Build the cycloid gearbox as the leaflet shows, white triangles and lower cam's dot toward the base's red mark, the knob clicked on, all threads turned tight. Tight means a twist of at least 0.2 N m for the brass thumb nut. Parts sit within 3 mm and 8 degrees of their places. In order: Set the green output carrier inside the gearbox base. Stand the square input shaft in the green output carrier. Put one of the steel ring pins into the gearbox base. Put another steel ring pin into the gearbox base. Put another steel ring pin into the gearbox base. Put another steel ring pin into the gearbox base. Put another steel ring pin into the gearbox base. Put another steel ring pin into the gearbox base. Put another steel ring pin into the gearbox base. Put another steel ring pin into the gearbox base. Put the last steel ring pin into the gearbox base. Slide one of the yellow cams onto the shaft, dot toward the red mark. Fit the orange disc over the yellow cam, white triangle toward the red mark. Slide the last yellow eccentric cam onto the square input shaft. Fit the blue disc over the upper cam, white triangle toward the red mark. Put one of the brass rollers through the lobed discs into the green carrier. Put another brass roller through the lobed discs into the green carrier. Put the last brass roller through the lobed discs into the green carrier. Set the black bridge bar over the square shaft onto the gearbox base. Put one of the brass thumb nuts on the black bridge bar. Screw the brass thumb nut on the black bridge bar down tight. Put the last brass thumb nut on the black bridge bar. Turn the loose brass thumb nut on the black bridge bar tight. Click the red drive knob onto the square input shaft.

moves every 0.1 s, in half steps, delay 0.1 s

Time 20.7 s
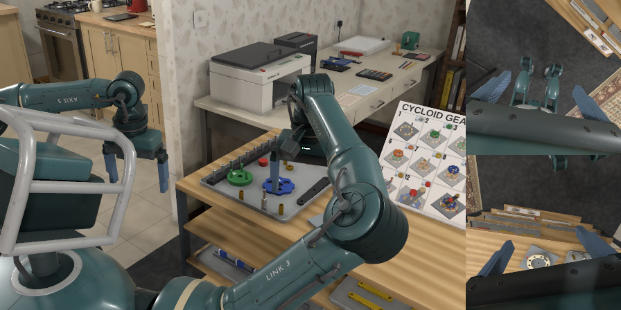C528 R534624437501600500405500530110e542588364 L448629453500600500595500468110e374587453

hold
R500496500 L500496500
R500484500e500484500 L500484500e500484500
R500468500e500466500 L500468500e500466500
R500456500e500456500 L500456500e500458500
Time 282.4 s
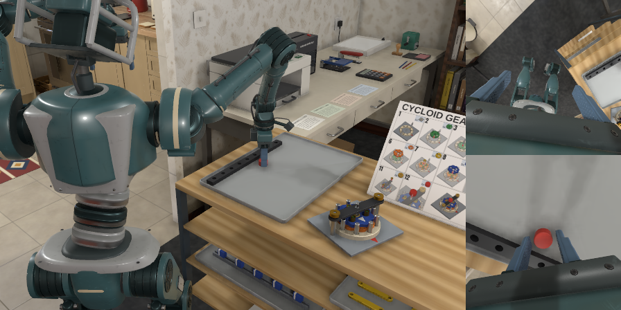C528 R523691589500600500502500400044e527578541 L406604582500600500600500498110e336562560

R500500500500500500460
R500500500
R500498500
R500482500
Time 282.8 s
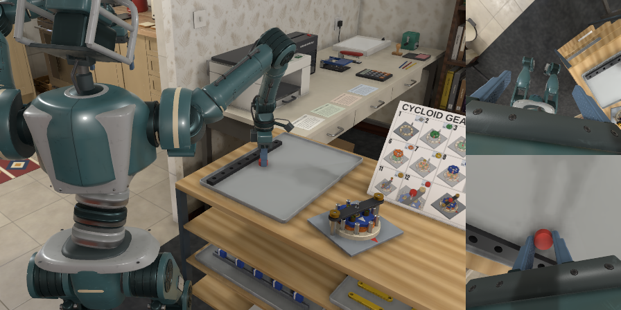C528 R523691590500600500502500400031e527579542 L406604582500600500600500498110e336562560

R502466496
R512458480
R527458456
R545464431
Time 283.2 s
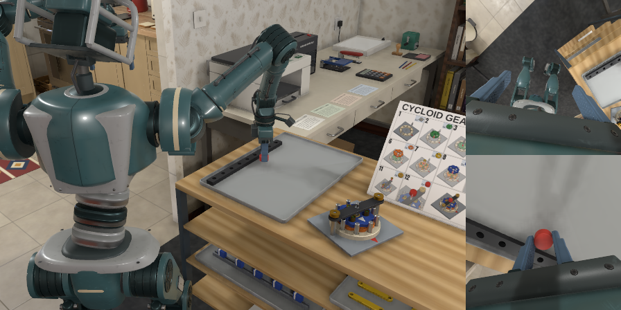C528 R525684586500600500502500400031e528573532 L406604582500600500600500498110e336562560

R558472413
R562478405
R566478401498502500500
R566478399
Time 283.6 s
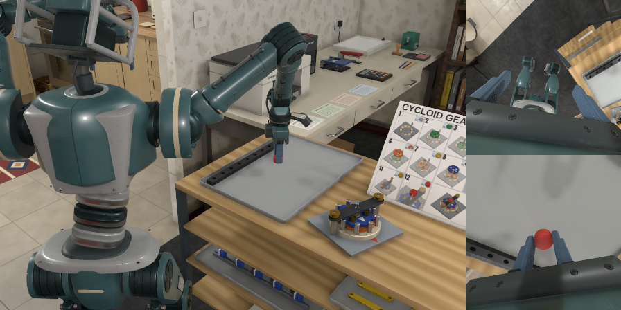C528 R538677567500600501502501400031e531569511 L406604582500600500600500498110e336562560

R566480399
R568480399
R568478399
R568476399498502500500
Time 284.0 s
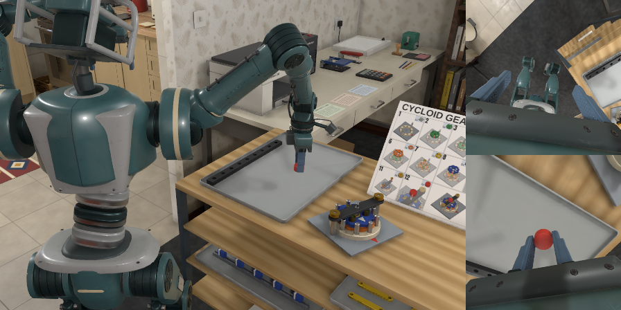C528 R553673545500600501501501400031e528566494 L406604582500600500600500498110e336562560

R568478399
R566478401
R566478401
R566478403
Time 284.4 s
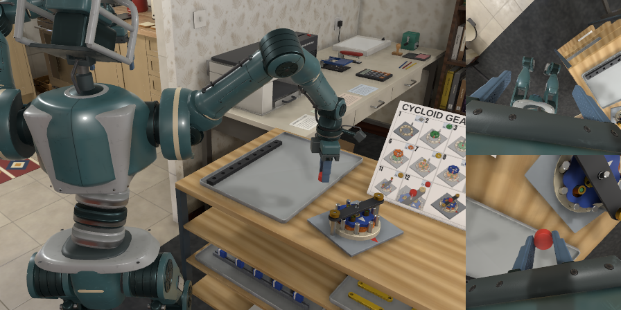C528 R567668523499600500500500400031e524567481 L406604582500600500600500498110e336562560

R562480407498502498500
R551484423
R539488441
R523504466
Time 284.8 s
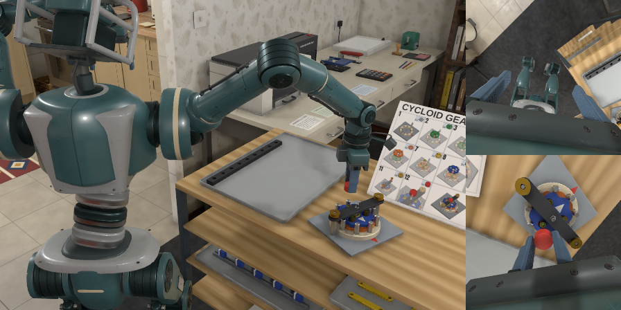C528 R580664504500600500500500400031e523570474 L406604582500600500600500498110e336562560

R510518488500500500500
R504522498
R500518500
R498510500
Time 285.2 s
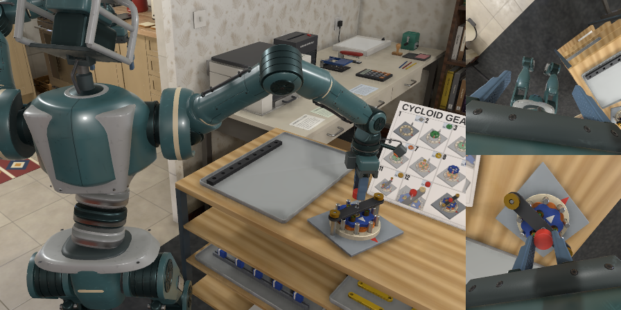C528 R582668501500600500500500400031e525572474 L406604582500600500600500498110e336562560

hold
R500500500
hold
R500502500
R502512502
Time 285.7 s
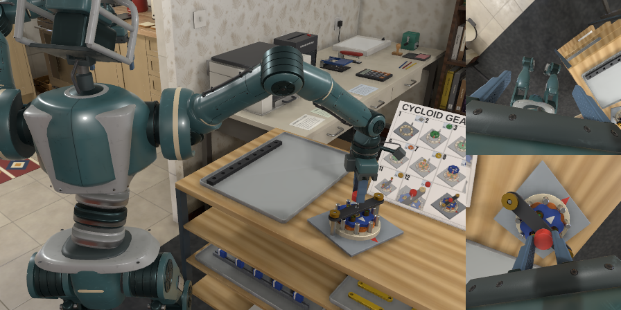C528 R582668501500600500499500400031e525573474 L406604582500600500600500498110e336562560

R502524502e510514498
R500528500
R500524500
R500514500
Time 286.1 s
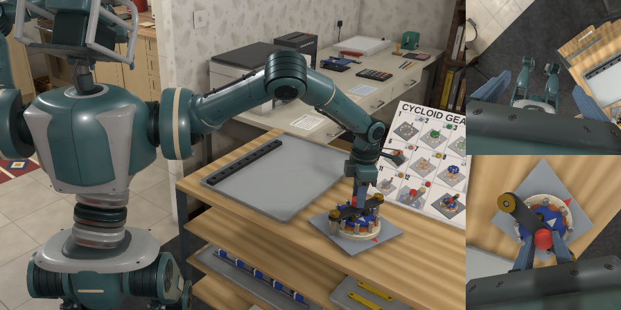C528 R582674501500600500499500400031e527575474 L406604582500600500600500498110e336562560

hold
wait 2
R500508500
R500514500
R500520500
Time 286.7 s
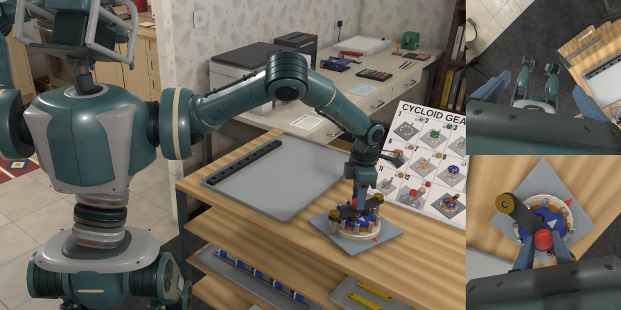C528 R582674501500600500499500400031e528576474 L406604582500600500600500498110e336562560

R500526500
hold
R498524500
hold
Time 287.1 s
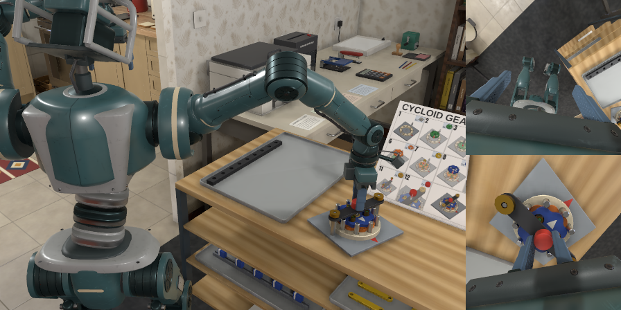C528 R582675501501600500499500400031e528576474 L405604582500600500600500498110e336562560

hold
R498514500
R498504500
R498496500
R500488500
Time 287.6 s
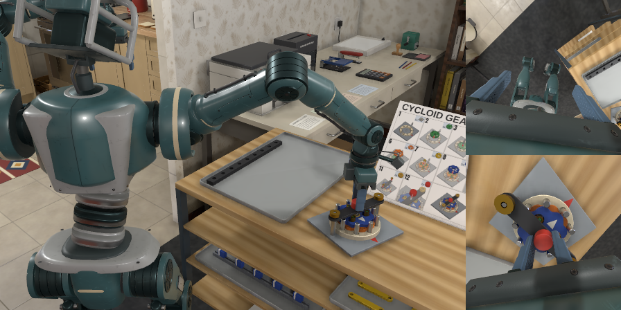C528 R582675501500600500499500400031e528576474 L406604582500600500600500498110e336562560

R500488500
hold
hold
R500506500
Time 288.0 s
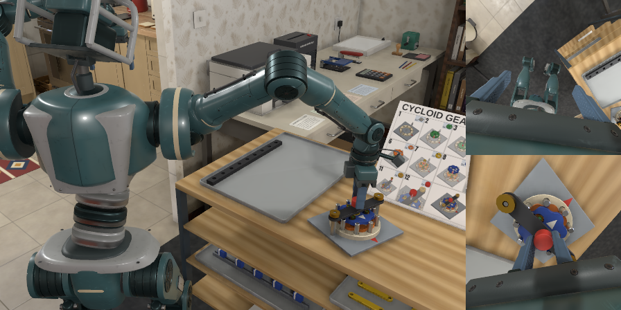C528 R582673501500600500499500400031e527575474 L406604582500600500600500498110e336562560

R500512500
R500510500
hold
hold
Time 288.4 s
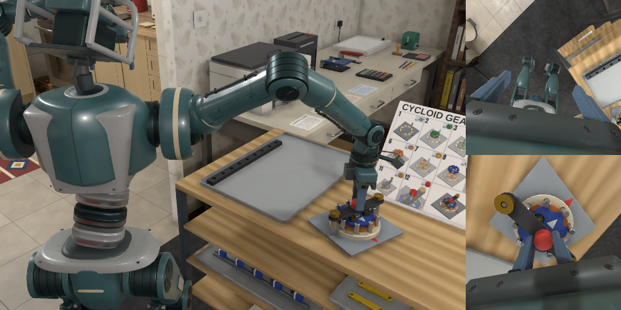C528 R582675501500600500499500400031e528576474 L406604582500600500600500498110e336562560

R500502500500500500511
hold
hold
hold
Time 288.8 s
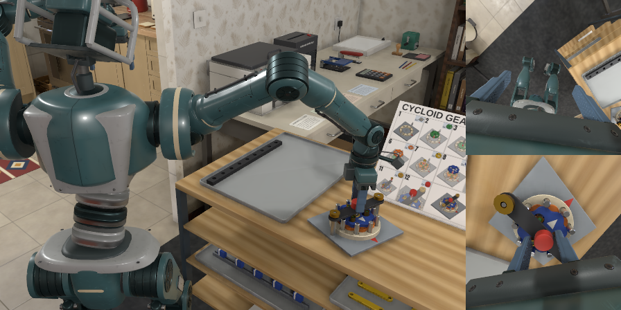C528 R582675501500600500499500400042e528576474 L406604582500600500600500498110e336562560

R500492500
R500476500
R500454500
R500436500
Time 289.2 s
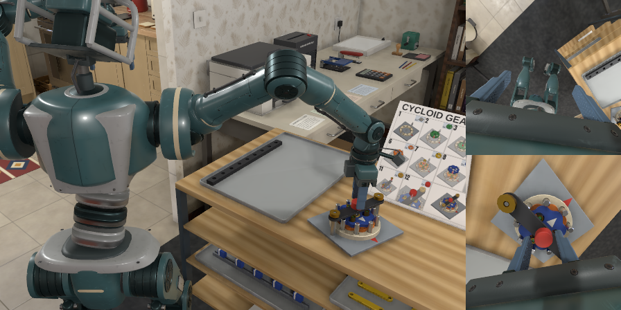C528 R582670501500600500499500400042e526573474 L406604582500600500600500498110e336562560

R500426500
R500424502e474478490
R500436500
R500454500
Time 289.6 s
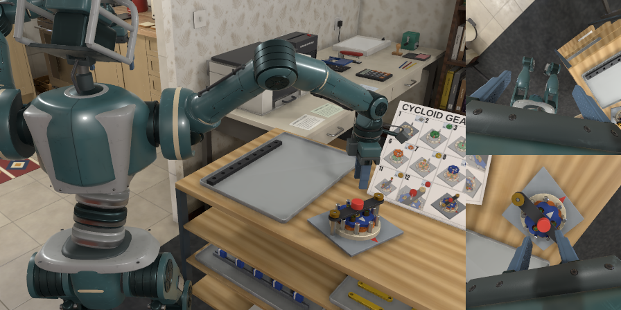C528 R582654501500600500500500400042e520568472 L406604582500600500600500498110e336562560

R500474500
R502488500
hold
hold
